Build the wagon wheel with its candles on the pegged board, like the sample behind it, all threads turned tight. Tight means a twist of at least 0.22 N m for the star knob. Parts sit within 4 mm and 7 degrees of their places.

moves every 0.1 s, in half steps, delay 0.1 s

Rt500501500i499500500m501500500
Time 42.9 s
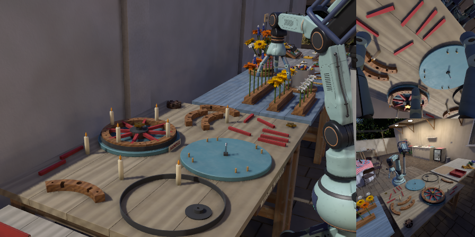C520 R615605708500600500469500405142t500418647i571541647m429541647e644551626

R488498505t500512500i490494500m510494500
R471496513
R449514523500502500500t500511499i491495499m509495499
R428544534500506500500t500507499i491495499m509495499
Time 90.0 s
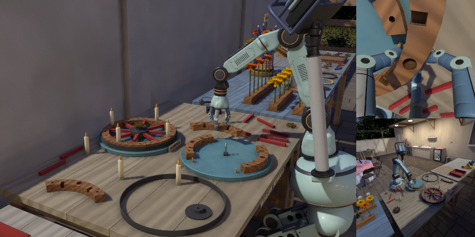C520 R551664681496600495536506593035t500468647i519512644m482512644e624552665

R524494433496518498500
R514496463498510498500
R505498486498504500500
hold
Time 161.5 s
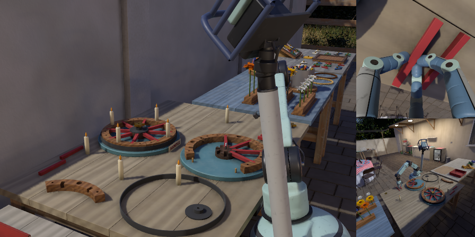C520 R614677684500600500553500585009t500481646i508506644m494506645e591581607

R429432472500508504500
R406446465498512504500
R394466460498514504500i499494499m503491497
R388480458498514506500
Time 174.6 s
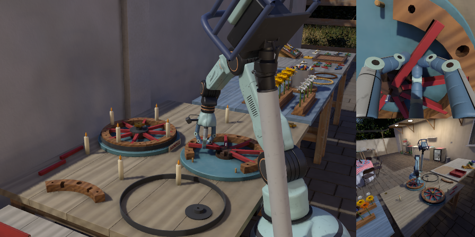C520 R530671641493599491507509599009t500482647i507507644m493507644e558562577

R504506500
R504508500
R502506498
R500506496
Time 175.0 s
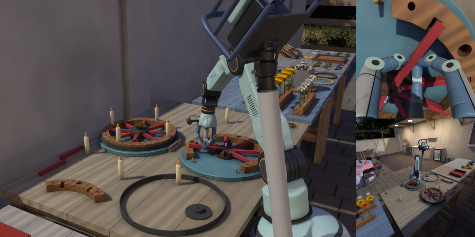C520 R530672641493599491507509599009t500482647i507507644m493507644e558562577

R500508496
R500508496500500496500
R498508500500500492500
R498510502498500492500
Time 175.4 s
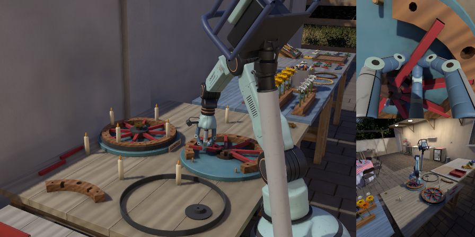C520 R530674641496600492507509599009t500482647i507507644m493507644e557563577

R498510502498500492500
R498506502500500494500
hold
hold
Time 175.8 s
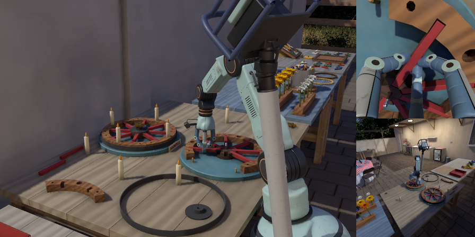C520 R530675641500600491507509599009t500482647i507507644m493507644e555564579

Rt500509496
R498502500t500501498i504499500m496499499
Rt500485500i520508503m480508502
R500502498t500478501i530514504m468515503
Rt500473500i530516502m469516502
R500498498t500483500m480511501
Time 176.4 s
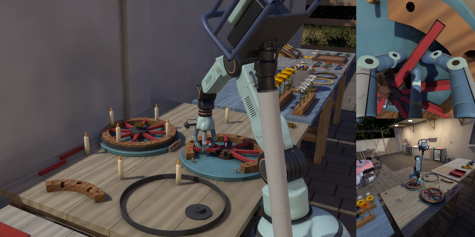C520 R530675641500600491507509599048t500466647i526515647m473516647e555564578

R498498500500500500500i514508500
R496498500i514507500m493504500
R490480501500494500500i513506500
R476460503500488500500i514506500m494503500
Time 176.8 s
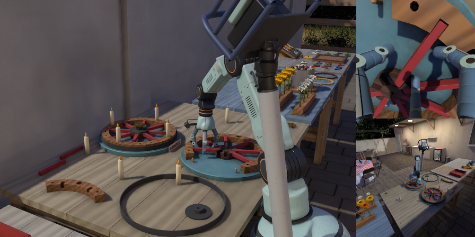C520 R530674640500600491507509599072t500453647i535521646m461522647e556563577

R442458503498478502500i513505500m499501500
R408468505500468504500i509503500m501500500
R390480502500460506500i498499500m502499500
R384490498500454506500i494497501
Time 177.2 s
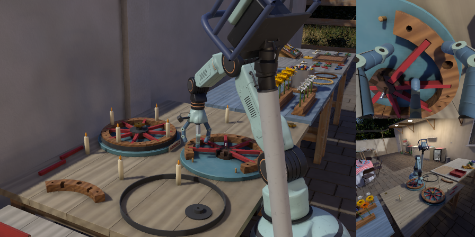C520 R515666641500600491488509599084t500453647i548527646m458524647e551565578

R382496492502448508500
R384498488502442508500i496498500
R387498482501438510500i498499500
R389498476501434510500
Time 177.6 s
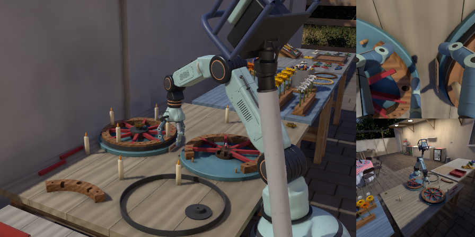C520 R493665639499600491454507589079t500453647i542524647m459524647e543571580

R393498470503432510500
R400498467503432510500
R410498463503434510500
R414498461503434510500
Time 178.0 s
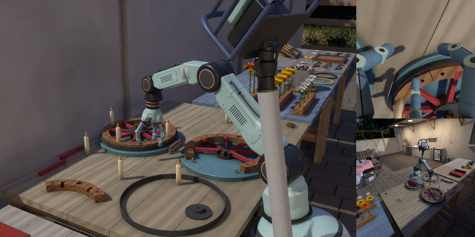C520 R470665633497600492417502555078t500453647i541523647m459524647e533579580

R416498456503434510500
R418498452504434508500
R423498448506434508500
R423500442506432508500
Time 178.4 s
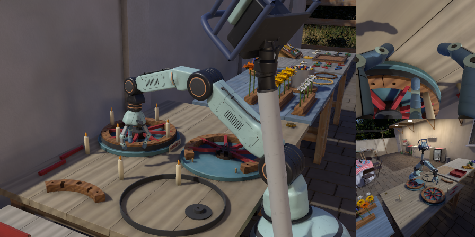C520 R449664622494600492400494502078t500453647i541523647m459524647e522587577

R425498436505434510500
R426498430505434510500
R428498422506434508500
R428498416506432508500
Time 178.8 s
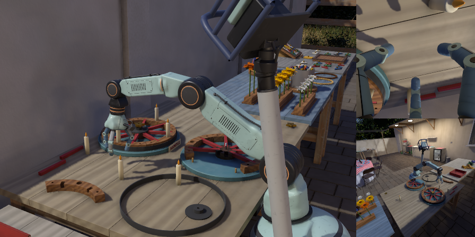C520 R433664608492599493412489453078t500453647i541523647m459524647e514594571

R431498408506436508500
R435498404506440508500
R439498399506446506500
R443502397506450506500
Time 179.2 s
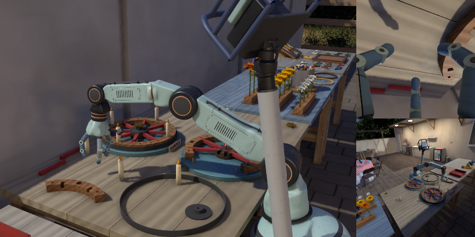C520 R418663587490599493444488418078t500453647i541523647m459524647e506601562

R449510399504456506500
R457520408504466504500
R471536434502476504500
R486544465502486502500
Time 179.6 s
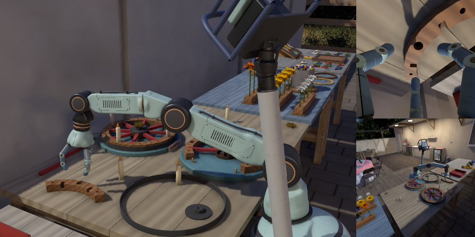C520 R408666566489599493472490405078t500453647i541523647m459524647e500608553

R495530488500494502500
hold
R500500502500500500500
hold
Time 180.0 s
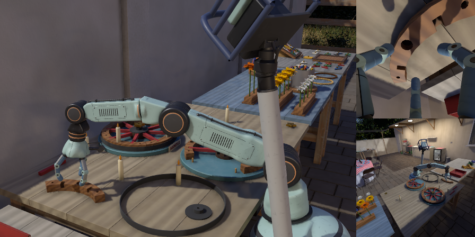C520 R407671564488599493476490403078t500453647i541523647m459524647e500608552

hold
R508518506500510500500
R513534511500518500500
R510536509500514500500
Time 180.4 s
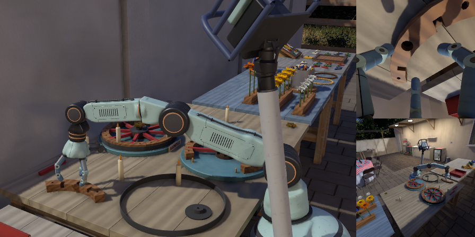C520 R408674565488599494472490405078t500453647i541523647m459524647e501605553

R502530502
R500528498
R500524500
R500514500
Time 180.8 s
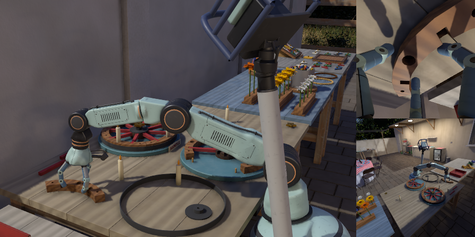C520 R409681565488599494468490406078t500453647i541523647m459524647e501606553

hold
hold
hold
Rt500505500i496498500m504498500
hold
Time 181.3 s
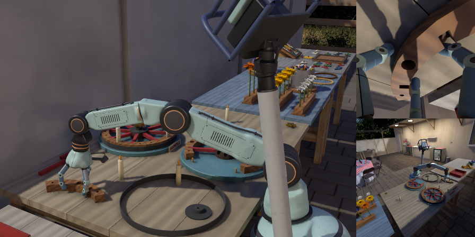C520 R409682565488599494468490406077t500454647i541523647m459523647e501606553

Rt500505500i496498500m504498500
Rt500505500i496498500m504497500
Rt500505500i496498500m504497500
Rt500505500i496497500m504497500
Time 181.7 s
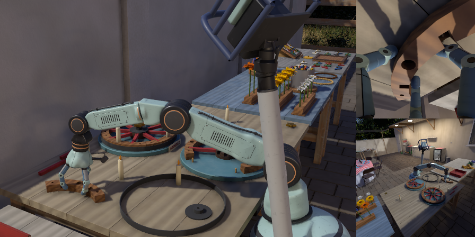C520 R409682565488599494468490406065t500461647i536521647m464520647e501606553

Rt500505500i495497500m505498500
Rt500501500i495497500m505498500
Ri495498500m505498500
Ri495497500m505497500
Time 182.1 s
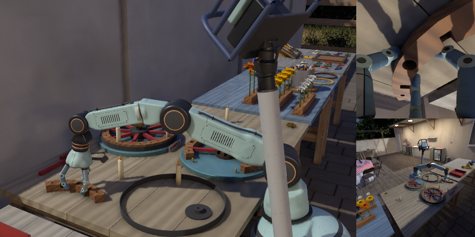C520 R409682565488599494468490406056t500463647i531518647m470518647e501606553

Ri495497500m504497500
Ri495497500m505497500
Ri495497500m505497500
Ri495497500m505497500
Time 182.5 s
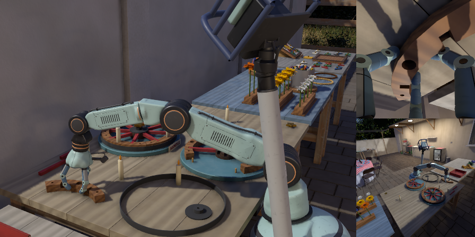C520 R409682565488599494468490406049t500462647i525515647m474516647e501606553

Ri495497500m505496500
Ri495496500m505496500
Ri495496499m505496499
Ri495496499m506496499
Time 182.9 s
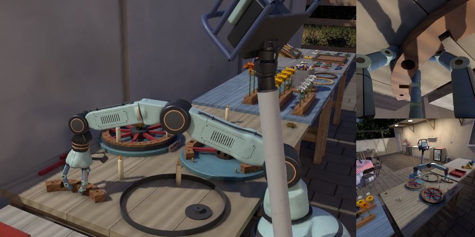C520 R409682565488599494468490406042t500461647i521513647m479513647e501606553

Ri495496499m506496499
Ri495496499
Ri495496500m505496500
Rt500501500i495496500m505495500
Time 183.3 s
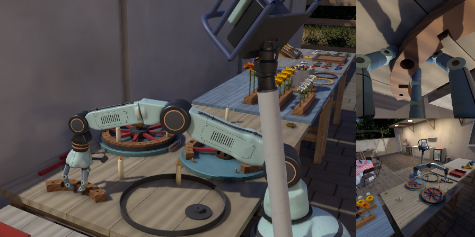C520 R409682565488599494468490406037t500460647i517511647m484511647e501606553

Ri495496499m505495499
Ri494495499m506495499
Rt500502499i494495499m506495499
Rm506495499
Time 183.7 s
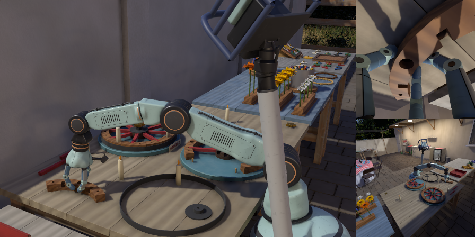C520 R409682565488599494468491406031t500459647i512509648m488509648e501606553

Rt500502499i494495499m506494499
Rt500501500i494495499m506494499
Ri494495499m506494499
Rt500504499i496496497m505495497
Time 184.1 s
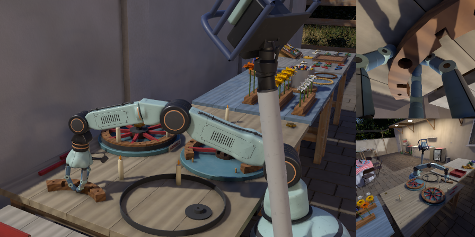C520 R409682565488599494468491406026t500457647i508506648m493506648e501606553

Rt500511498i490492493m511492492
Rt500517496i483489487m517488486
R500486500t500519495i481488486m519487485
R500458500
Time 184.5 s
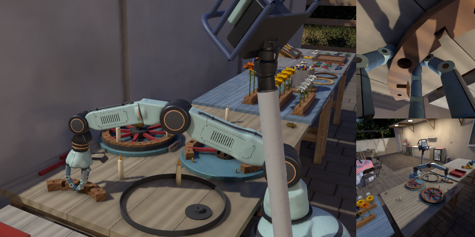C520 R409681565488599494468491406022t500457647i506505646m495505646e501606553

R504426502498508500500
R512400505498520498500
R531396516496534496500
R559406529494550494500
